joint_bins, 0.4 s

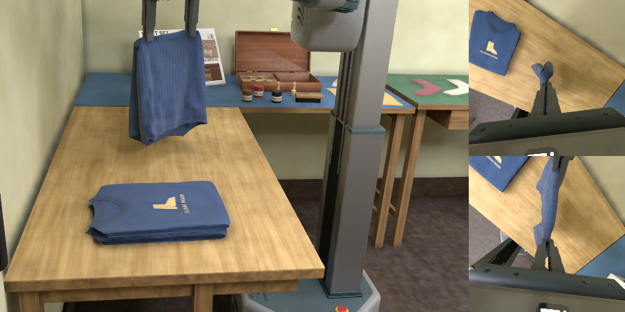R joints 96 20 -83 117 98 -98 60, 479 -28 418, 4 -4 -100, 61 -79 6, 7. L joints 98 26 -88 98 96 -91 -70, 615 79 419, 4 -5 -100, 61 -79 6, 4. Torso joints 876. Base. Camera 609 1775 710, -15 -92 -37, -99 14 5

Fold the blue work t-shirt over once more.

129 133 122 111 112 126 65 10 126 132 129 123 119 136 160 1 129 128 128 128
